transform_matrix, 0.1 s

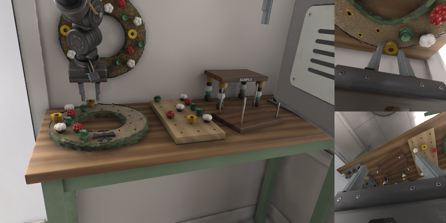R 457 -14 334, 0 0 -100, 0 100 0, 110. L 667 504 62, 33 6 -94, -18 98 0, 36. Camera -120 323 328, 92 -10 -37, -8 -100 5
right matrix: -1.000 0.000 -0.001 0.457 0.000 1.000 -0.001 -0.014 0.001 -0.001 -1.000 0.334; gripper: 0.110
left matrix: -0.926 -0.178 0.333 0.667 -0.168 0.984 0.059 0.504 -0.339 -0.002 -0.941 0.062; gripper: 0.036

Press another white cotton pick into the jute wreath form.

right matrix: -1.000 0.000 0.000 0.457 0.000 1.000 -0.001 -0.014 0.000 -0.001 -1.000 0.334
left matrix: -0.925 -0.156 0.346 0.670 -0.146 0.988 0.054 0.479 -0.350 -0.001 -0.937 0.077; gripper: 0.041
